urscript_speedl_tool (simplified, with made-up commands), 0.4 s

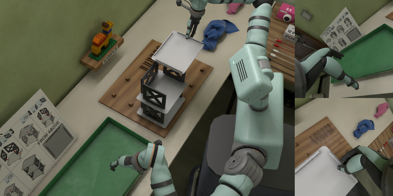R 194 1174 1166, -33 73 -60, 37 68 63, 5, tips 13 31 104, 18 48 105, 3 49 105. L -58 1233 551, 0 100 0, 98 0 -21, 81, tips 13 10 103, 18 -89 104, 3 -90 105. Base. Camera 1478, 1 82 58, 100 -1 0

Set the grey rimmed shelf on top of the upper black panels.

right: speedl(in_tool([0.009, -0.117, 0.140, 0.02, -0.02, 0.02]), a=5)
right: rq_move(255)
right: set_thumb([0.000, 0.000, 0.000])
right: set_index([0.000, 0.000, 0.000])
right: set_middle([0.000, 0.000, 0.000])
left: speedl(in_tool([0.000, 0.000, 0.000, 0.00, 0.00, 0.00]), a=5)
left: rq_move(0)
left: set_thumb([0.000, 0.000, 0.000])
left: set_index([0.000, 0.000, 0.000])
left: set_middle([0.000, 0.000, 0.000])
set_base([0.000, 0.000, 0.000])
